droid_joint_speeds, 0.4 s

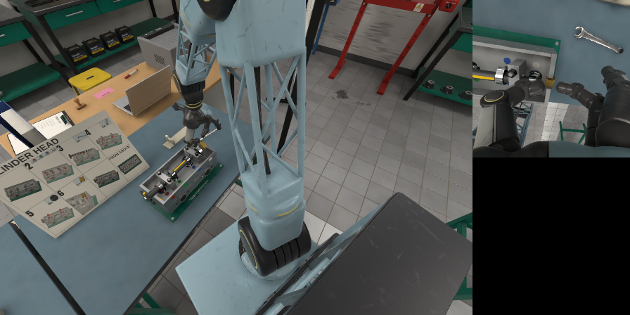R joints 13 15 4 125 -1 39 58, 557 -80 145, 1 0 -100, 40 -92 0, 19, tips 0 -23 159, 30 100 174, 0 19 161, -30 100 173. Torso joints 476. Base. Camera -1 158 780, 48 -37 -79, -61 -79 0

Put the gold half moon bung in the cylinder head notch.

[0.11, -0.02, 0.12, 0.00, -0.04, 0.02, -0.66, 0.90, 0.000, 0.003, -0.002, 0.000, 0.035, -0.026, 0.000, 0.000, -0.002, 0.000, 0.034, -0.025, 0.000, 0.000, 0.000, 0.000]
